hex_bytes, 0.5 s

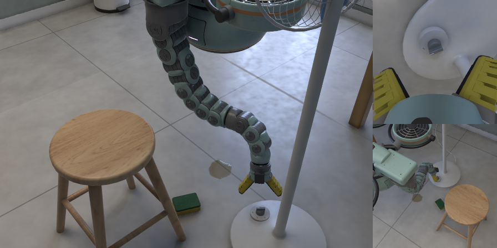R 249 1085 903, 6 95 -32, 97 -12 -19, 87. Camera 1204, 0 65 76, 100 1 0

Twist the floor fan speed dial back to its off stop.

8247FA851800800800009
